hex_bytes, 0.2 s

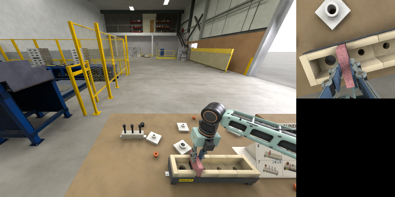R 247 500 306, 1 100 0, 100 -1 0, 21. Base. Camera 651, 0 46 89, 100 0 0

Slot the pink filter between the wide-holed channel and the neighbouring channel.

7FF80083B800800800EA2800800800
